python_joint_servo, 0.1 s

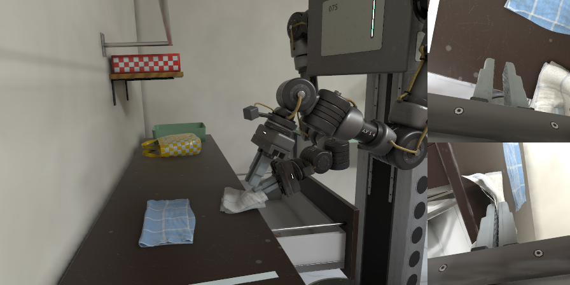R joints -3 -5 -62 83 69 -14 -84, 438 -30 843, 93 -12 -34, 33 -11 94, 3. L joints 13 -8 -9 108 -18 -94 13, 547 114 940, 44 -15 -88, -24 -97 4, 14. Torso joints 860. Base. Camera 896 662 1162, -42 -89 -20, -90 43 -4
right.servo_j([-0.052, -0.087, -1.088, 1.443, 1.212, -0.238, -1.467])
right.gripper.move(0.003)
left.servo_j([0.227, -0.139, -0.149, 1.880, -0.319, -1.647, 0.232])
left.gripper.move(0.014)
torso.move(0.860)
base.move(0.000, 0.000, 0.000)

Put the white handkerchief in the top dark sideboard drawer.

right.servo_j([-0.075, -0.087, -1.077, 1.538, 1.223, -0.245, -1.556])
right.gripper.move(0.004)
left.servo_j([0.226, -0.139, -0.149, 1.879, -0.319, -1.645, 0.232])
base.move(0.000, 0.000, 0.001)
